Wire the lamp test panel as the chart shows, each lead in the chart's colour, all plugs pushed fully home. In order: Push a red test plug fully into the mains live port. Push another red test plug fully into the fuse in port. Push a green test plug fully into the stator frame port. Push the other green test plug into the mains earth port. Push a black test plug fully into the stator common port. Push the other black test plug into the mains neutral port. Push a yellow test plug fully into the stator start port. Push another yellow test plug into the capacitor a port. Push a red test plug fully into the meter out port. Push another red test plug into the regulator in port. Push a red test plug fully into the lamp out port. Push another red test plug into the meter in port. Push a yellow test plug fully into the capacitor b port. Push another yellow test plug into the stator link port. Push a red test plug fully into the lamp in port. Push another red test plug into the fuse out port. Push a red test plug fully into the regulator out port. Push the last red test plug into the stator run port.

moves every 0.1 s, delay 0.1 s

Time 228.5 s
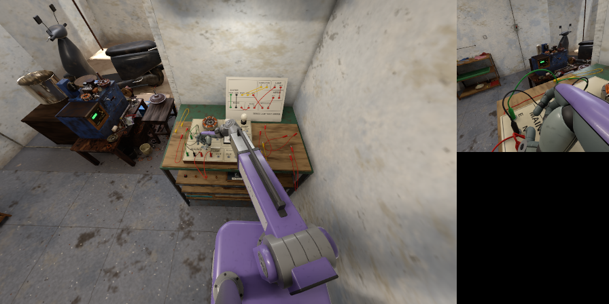C555 R460679386450567445426500567007t518529604i518566605m506536587r491531578l482532570e514643373 E502555

hold
hold
R502491499501500500500
R504484501503502500500
R510480506504508496500
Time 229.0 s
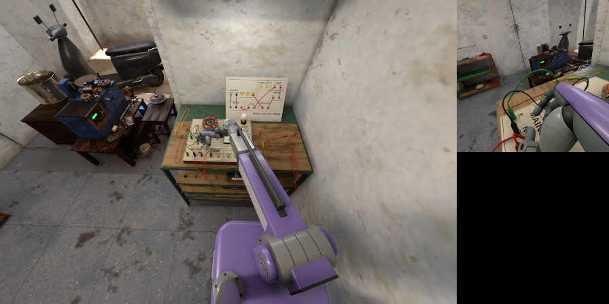C555 R459678386450567445426500567007t518529604i518566605m506536587r491531578l482532570e513642373 E502555

R516482512504514492500
R522484517503520488500
R524487520503524486500
R525488521503526485500
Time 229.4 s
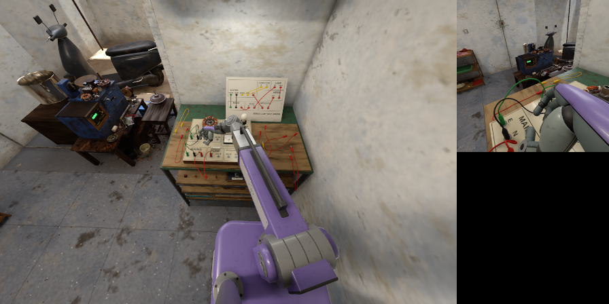C555 R465672391449575458439503579007t518529604i518566605m506536587r491531578l482532570e516633368 E502555

R526488521504526486500
R526487521504527487500
R526487521505528487500
R527487522506528488500
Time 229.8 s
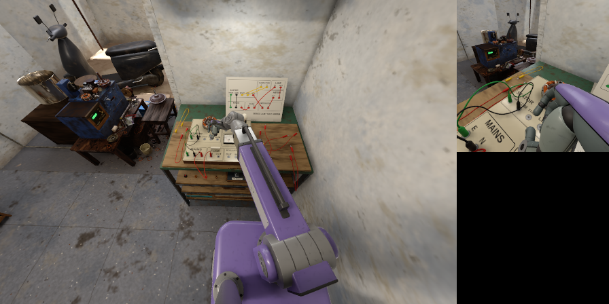C555 R474668399452584476467508594007t518529604i518566605m506536587r491531578l482532570e517623361 E502555

R528487523507528489500
R529486525508528491500
R530486526508527492500
R530486526509525493500
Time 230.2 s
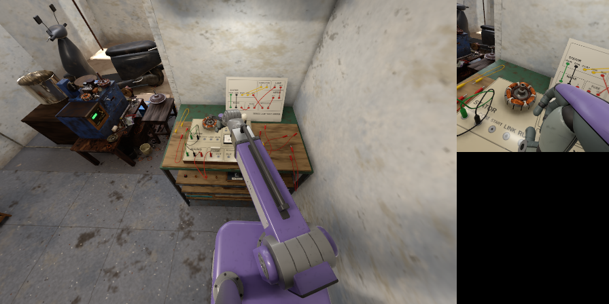C555 R486663411462592503511502599007t518529604i518566605m506536587r491531578l482532570e513617357 E502555

R529486525508522494500
R524489521506517496500
R517492515504512497500
R510496507
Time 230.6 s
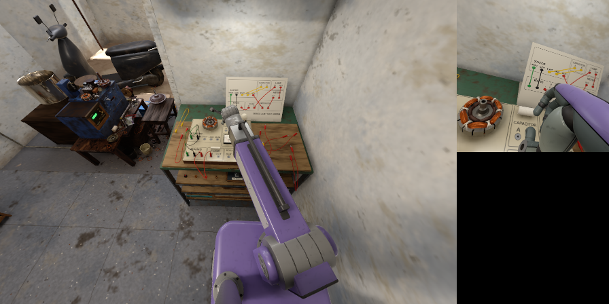C555 R498657421472594522540491591007t518529604i518566605m506536587r491531578l482532570e512615360 E502555

R504498502
hold
hold
B500502500
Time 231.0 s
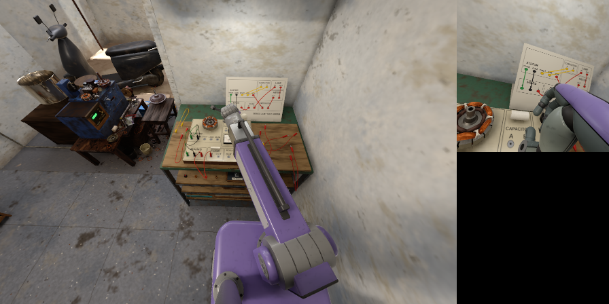C555 R500657424475594525544488589007t518529604i518566605m506536587r491531578l482532570e511615361 E502555

B501507500
B501516500
B502525500
B502533500
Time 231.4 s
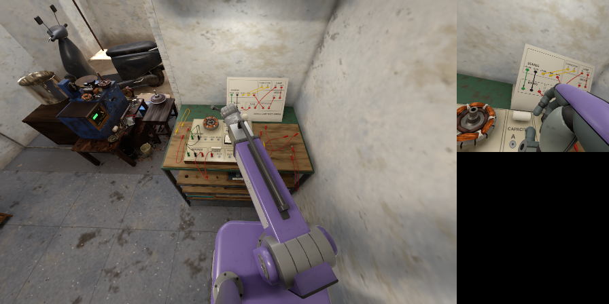C555 R499657424475594525544488589007t518529604i518566605m506536587r491531578l482532570e509615361 E502555

B503540500
B503548499
B504555499
B504560499
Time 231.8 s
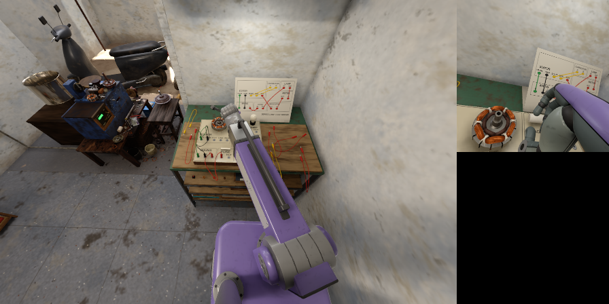C554 R499655428475594525544488589007t518529604i518566605m506536587r491531578l482532570e508613366 E502555

B505565500
B505569500
B505572500
B505575499
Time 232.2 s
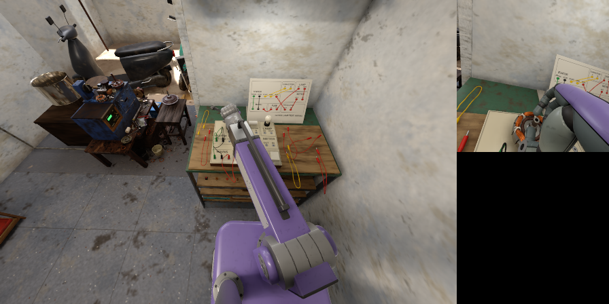C554 R493656424475594525544488589007t518529604i518566605m506536587r491531578l482532570e504614362 E502555

B506575499
B506576499
B505574500
B505572500
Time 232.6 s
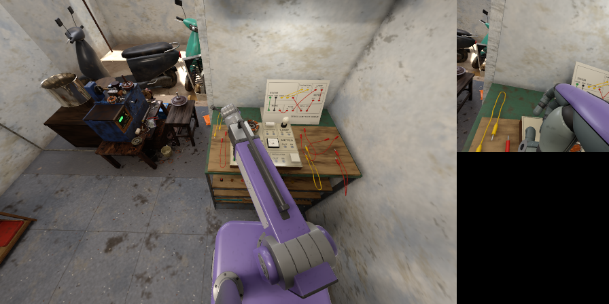C555 R494657424475594524543488589007t518529604i518566605m506536587r491531578l482532570e506615362 E502555

B505567500
B505563499
B504559499
B504553500
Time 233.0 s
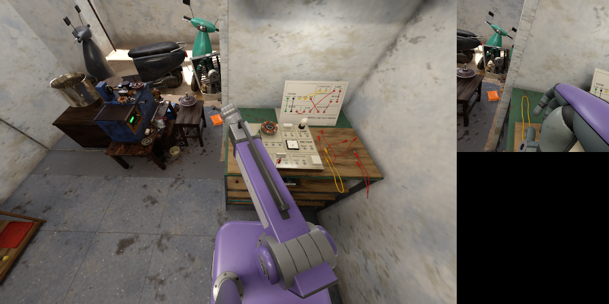C555 R495655423475594525544488589007t518529604i518566605m506536587r491531578l482532570e506613360 E502555

R501499499 B503545500
B503539499
B502531500
B501522500
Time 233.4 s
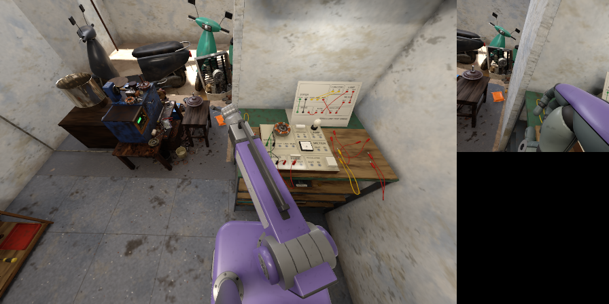C554 R500656425475594525544488589007t518529604i518566605m506536587r491531578l482532570e510614361 E502555

B501513500
hold
hold
hold
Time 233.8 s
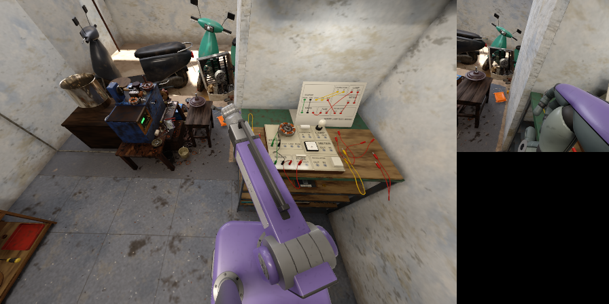C555 R500658421475594525544488589007t518529604i518566605m506536587r491531578l482532570e512616359 E502555

hold
hold
E489499
E463496
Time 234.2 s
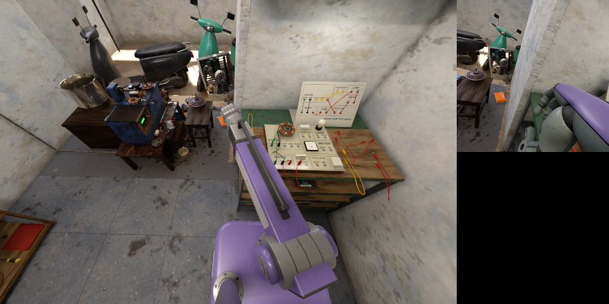C555 R494659422475594524543488589007t518529604i518566605m506536587r491531578l482532570e506618360 E502555

E428492
E396488
E376486
E373486
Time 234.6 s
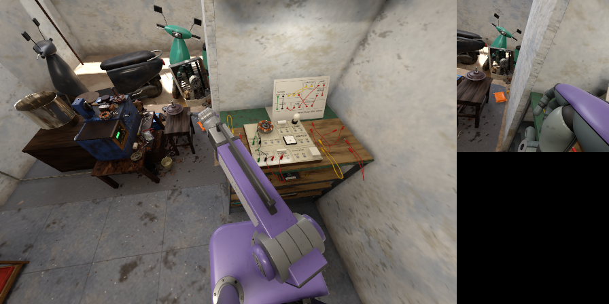C554 R466658419471594520528488595007t518529604i518566605m506536587r491531578l482532570e487616359 E489553

E389487
E421491
hold
hold
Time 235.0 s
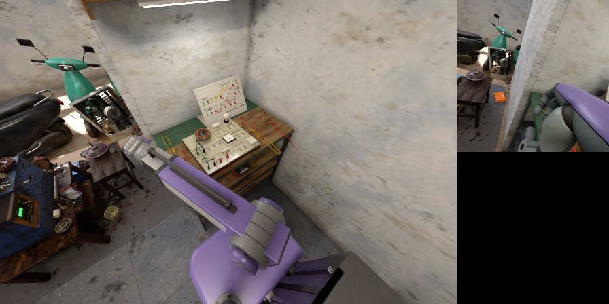C550 R377656383465594504480488597007t518529604i518566605m506536587r491531578l482532570e425614341 E462550

hold
hold
hold
hold
hold
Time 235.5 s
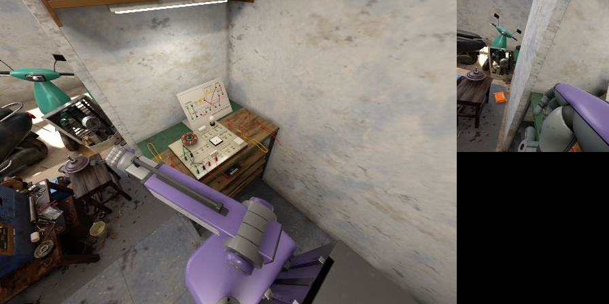C550 R364659364465594500468488594007t518529604i518566605m506536587r491531578l482532570e416617328 E458550

R506504505500503499500
R510509509501508497500
R515516514501514495500
R518519516501520493500
R520522519500525491500
